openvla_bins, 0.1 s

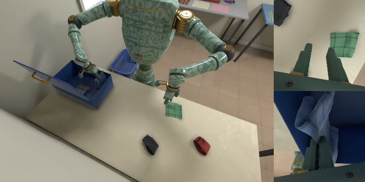R -308 -111 1009, 30 47 83, -88 -20 43, 3. L 183 57 770, -5 62 78, 42 -70 58, 27. Base. Camera 960, 1 -56 -83

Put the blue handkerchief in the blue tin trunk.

128 130 130 127 129 127 4 128 128 128 128 128 128 63 128 128 128
